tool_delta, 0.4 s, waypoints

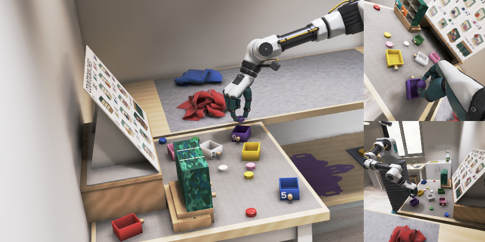R 115 687 1583, 0 100 0, -85 0 -53, 13, tips 15 26 124, 15 65 126, 6 44 69, -10 41 61, -22 40 56. Base. Camera 772, -5 40 92, 99 11 0

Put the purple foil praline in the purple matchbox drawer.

R497498502500500500487t500504499i500496499m500500500r500500500l500500500 B500499501
